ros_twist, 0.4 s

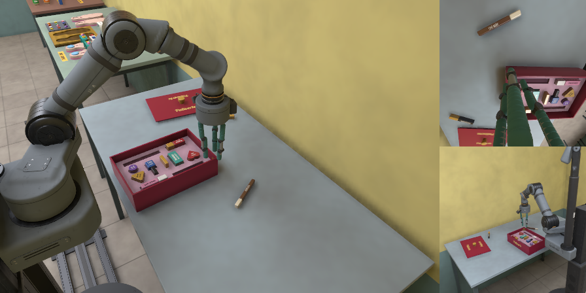R 538 48 112, -1 0 -100, -67 -74 1, 35. Base. Camera 152 -615 755, 41 66 -63, 85 -53 0

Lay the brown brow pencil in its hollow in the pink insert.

twist: {linear: {x: 0.084, y: -0.238, z: -0.066}, angular: {x: -0.01, y: 0.00, z: 0.36}}
gripper: {position: 0.035}
cmd_vel: {linear: {x: 0.000, y: 0.000}, angular: {z: 0.000}}
